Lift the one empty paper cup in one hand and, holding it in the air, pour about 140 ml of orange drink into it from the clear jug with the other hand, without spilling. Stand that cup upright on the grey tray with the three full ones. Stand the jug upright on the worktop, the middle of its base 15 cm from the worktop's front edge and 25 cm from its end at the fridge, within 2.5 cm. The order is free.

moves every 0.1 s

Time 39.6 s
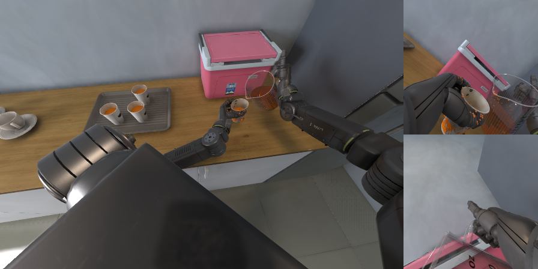C557 R564574377430504571558444559000t554581566i518533550m504534546r489536544l475539548e592561265 L538599348588505547547500412051t511492605i517427605m503429605r490430602l477432591e443622286

R511500502495501506500 L491498503500496500500
R512500501495502507500 L489498504500494500500
R513501501494502508500 L486498505500493500500
R514501500494503509500l500500499 L483497507500491500500
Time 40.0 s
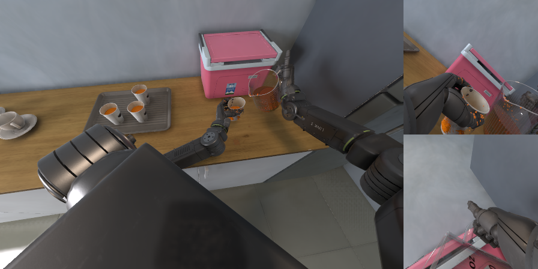C557 R569575379431501572564453561000t554581566i518533550m504534546r489536544l475539548e592561265 L534599350585505553553500415051t511492605i517427605m503429605r490430602l477432591e443622285

R514501498494503509500 L480497508500489500500
R514502497494503509500e504500499 L478497509500488500500
R513502496494503509500e505500498 L475496511501486500500
R513503495494504509500e506501497 L472496512501485500500
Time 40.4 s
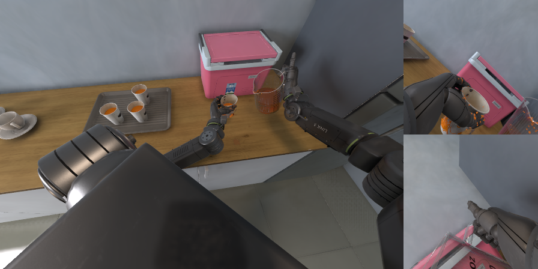C557 R574577379434497575570464561000t554581566i518533550m504534546r489536544l475539548e593562263 L527598354577506564564500423051t511492605i517427605m503429605r490430602l477432591e443622283

R513503494494504510500e507502496 L469496513500483499500
R512503493494504510500e506503494 L468496513500482499500e511505488
R512503492495504510500e507503493 L467496513500482500500e516506482
R512504491495505509500e507502493 L467497513500482500500e516505485
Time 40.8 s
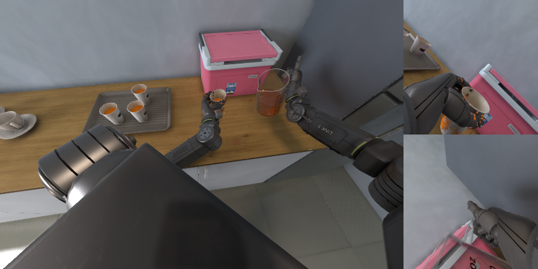C557 R578578377437494578576474559000t554581566i518533550m504534546r489536544l475539548e596563261 L517597359565505576576500435051t511492605i517427605m503429605r490430602l477432591e445623279

R512505490494505509500e508502494 L466497513500482500500
R511505490494505510500e508502493 L466497513501481500500
R511505490494505510500e508502493 L466497513501481500500
R511506489495505510500e508502492 L466497512500481500500
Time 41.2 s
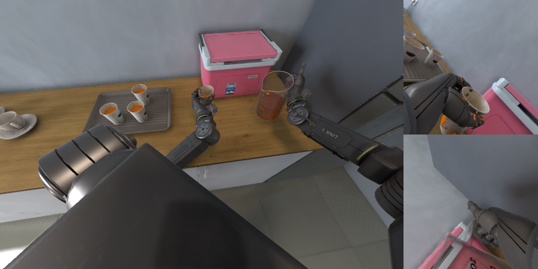C557 R583581375444491582583488555000t554580566i518533550m504534546r489536544l475539548e599564258 L503597365544505589590500456051t511492605i517427605m503429605r490430602l477432591e448624276

R511507488495505509500e507502492 L466497512500482500500e520504495
R511507488495505510500e507501492 L466497512500482500500e523504493
R511508487495506510500e506501492 L467498511500481500500e525503494
R510509487495506510500e506501493 L466498511501481499500e528502495
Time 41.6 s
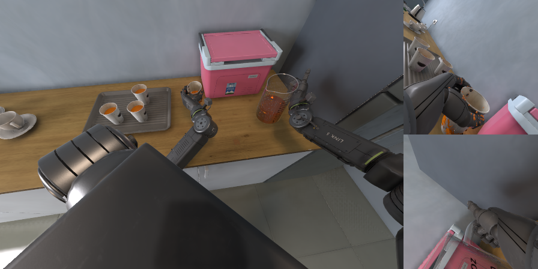C557 R587584371450488586587499550000t554580566i518533550m504534546r489536544l475539548e602565254 L491596370524505597597500476051t511492605i517427605m503429605r490430602l477432591e455625275

R510511486495506510500e506502493 L466498511501481499500e526501499
R509512487495506509500e505503493 L466499511500482500500e527500501
R508514487495505509500e504504494 L466499510500482500500e527499503
R507515488495505508500e503506495 L466500510500482500500
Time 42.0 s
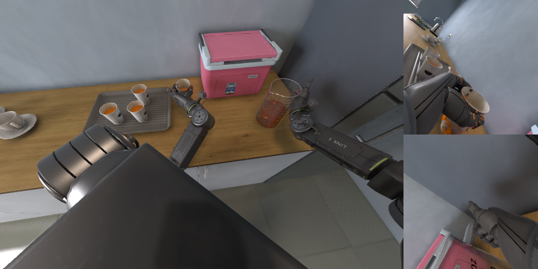C557 R591589367458487590589509544000t554580566i518533550m504534546r489536544l475539548e604566251 L479596375503505600600500497051t511492605i517427605m503429605r490430602l477432591e463626274

R505517490496504507500e501507496 L465501510500481500500
R504516492497503506500e499508499 L465501510500481500500
R502515495e497507501 L464502510500481500500e513496518
R500513496498501503500e496507502 L464503510500482499500e514496518
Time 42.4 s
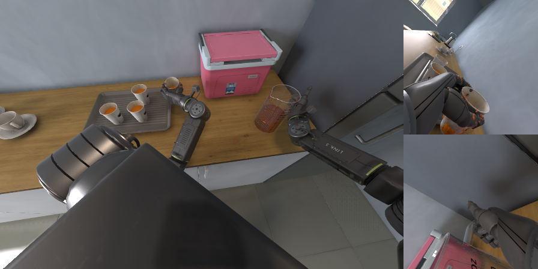C557 R592595365462487591590515540000t554580566i518533550m504534546r489536544l475539548e604570250 L466596379481505598598500519051t511492605i517427605m503429605r490430602l477432591e467625279

R500511497e496506502 L465505509500482499500e515496517
R500508498e497504502 L466507508500483500500e513495518
R500505498e498503502 L467510507500484500500
R499503499e498501502 L469514506500485500500e508495516
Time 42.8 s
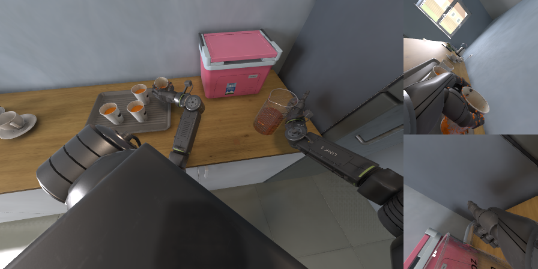C557 R593599364462486592591516540000t554580566i518533550m504534546r489536544l475539548e603572250 L454599382461505592592500539051t512492605i517427605m503429605r490430602l477432591e471623284

Re499500502 L474518505501487500500e507496513
R499499499 L479522503501490500500e509497509
L486523501500494500500
L492522500
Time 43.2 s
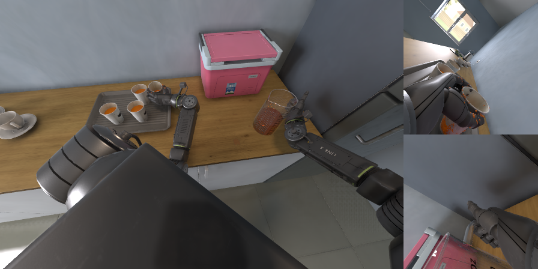C557 R592600364462487592590516540000t554580566i518533550m504534546r489536544l475539548e603572250 L445606384450504586586500550052t511492605i517427605m503429605r490430602l477432591e474622287

L496519499500499499500
L498515499500499499500
L499511499
L499507499
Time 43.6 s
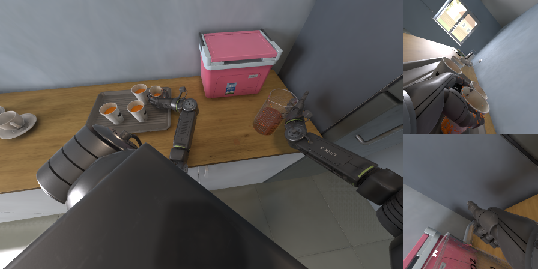C557 R592600364462487592590516539000t554580566i518533550m504534546r489536544l475539548e603572250 L444612384448504586586500552052t511492605i517427605m503429605r490430602l477432591e473622287

hold
hold
hold
hold
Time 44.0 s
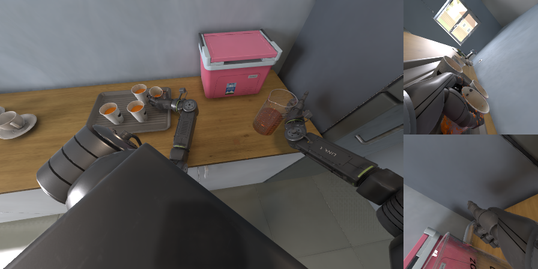C557 R592600364462487592590516539000t554580566i518533550m504534546r489536544l475539548e603572250 L444613384448504586586499552052t511492605i517427605m503429605r490430602l477432591e473622287

hold
hold
hold
hold
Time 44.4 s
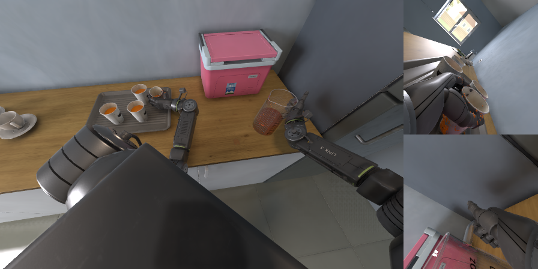C557 R592600364462487592590517539000t554580566i518533550m504534546r489536544l475539548e603572250 L444613384448504586586499552052t511492605i517427605m503429605r490430602l477432591e473622287

R499497499499500498500
hold
hold
hold
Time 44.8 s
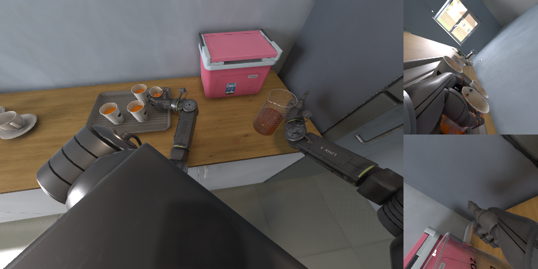C557 R592600364462488592591514539000t554580566i518533550m504534546r489536544l475539548e603572250 L444613384448504586586499552052t511492605i517427605m503429605r490430602l477432591e473622287

hold
R499500499500500503500i501502500m500500502r500500502l500499501 Lt501491500i501505501m500501500r500499501l500498500
Ri500505517m500502520r501500519l500501513 Lt501502501i501496501m500494500r500493501l500493499
Ri501522534m500518540r500515538l499511525 Lt501515500i500490500m500485500r500483501l499484496
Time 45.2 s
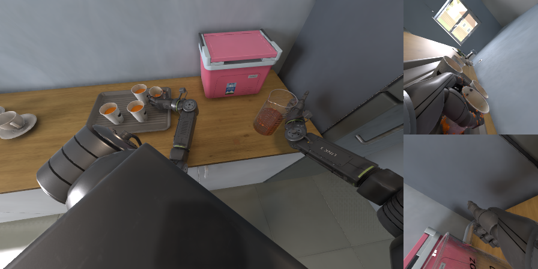C557 R592600364462487592591515540000t554580566i518533550m504534547r489536545l475538549e603572250 L444613384448504586586499552052t511492605i517426606m503428606r490429602l477431592e473622287

Ri501530533m500534541r500527540l499517525 Lt501517499i500488499m501484500r500484500l500483495
Ri501535523m500534529l499521517 Lt501516497i500490498m501487499
Ri501520507r499517510l498511506 Lt500508498i500493498m500494499r500494499
Ri500509503m500510503r499510503l499505502 Li500496499l500498499
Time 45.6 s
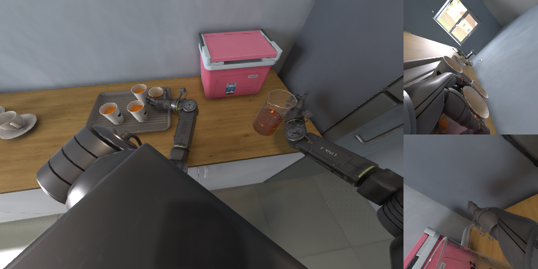C557 R592600364462487592590516540000t554580567i519564587m504564592r490559587l474556576e603572250 L444613384448504586586499552081t513509604i518414605m504411605r490413603l477413586e473622287

Lt500501500
hold
Rm500501500r500501500
hold
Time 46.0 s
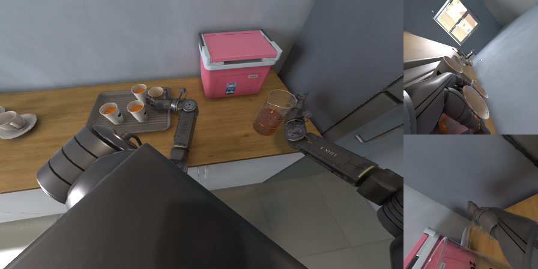C557 R592600364462487592590517540000t554580567i519568589m504570593r489566589l474558577e603572250 L444613384448504586586499552081t513511603i518411604m503410605r490410602l477412586e473622287

hold
L501501497
L503500493
R501499498 L506498488
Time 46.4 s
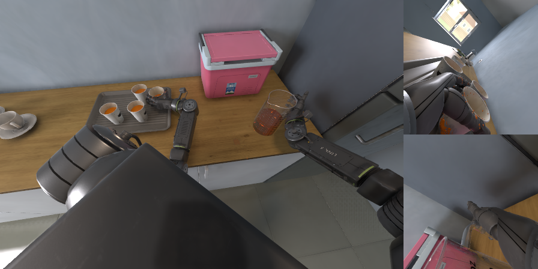C557 R592600364462487592590517540000t554580567i519568589m504570593r489566589l474558577e603572250 L445613384448504585586499552081t513511603i518411604m503410605r490410602l477412586e474623287

R505499496500501502500 L509496483
R501499498500500500500 L501499499500500500500
hold
hold
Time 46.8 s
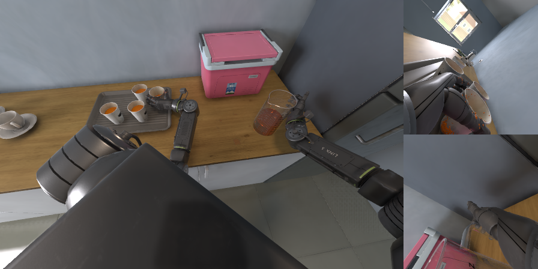C557 R593600364462487592590517540000t554580567i519568589m504570593r489566589l474558577e604572250 L445613383448504585586499552081t513511603i518411604m503410605r490410602l477412586e474623286

L501499499
hold
hold
hold
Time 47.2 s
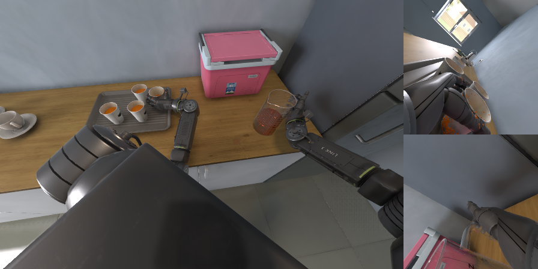C557 R593600364462487592590517540000t554580567i519568589m504570593r489566589l474558577e603572250 L445613383448504586586499552081t513511603i518411604m503410605r490410602l477412586e474623286

hold
hold
R499500499
hold
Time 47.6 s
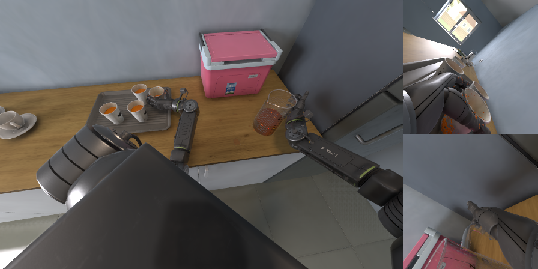C557 R593600364462487592590516540000t554580567i519568589m504570593r489566589l474558577e603572250 L445613383448504586586499552081t513511603i518411604m503410605r490410602l477412586e474623286

hold
hold
hold
hold
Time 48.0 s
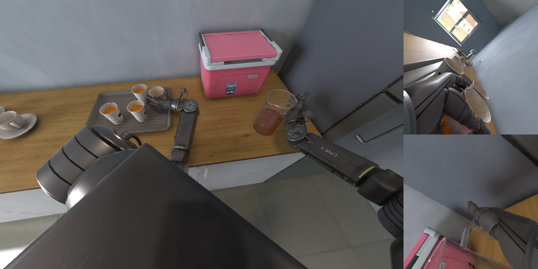C557 R593600364462487592590517540000t554580567i519568589m504570593r489566589l474558577e603572250 L445613383448504585586499552081t513511603i518411604m503410605r490410602l477412586e474623286

hold
hold
hold
hold
